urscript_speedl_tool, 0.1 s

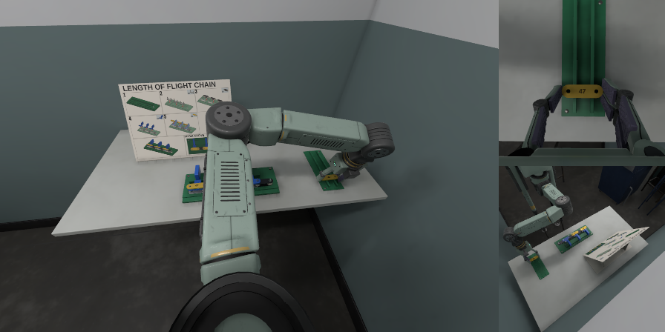R 300 502 447, -5 93 35, 99 0 13, 66. Base. Camera 529, 0 71 71, 100 0 0

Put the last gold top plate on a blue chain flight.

speedl(in_tool([0.027, -0.001, -0.076, 0.00, 0.00, 0.00]), a=5)
rq_move(134)
set_base([0.000, 0.000, 0.00])
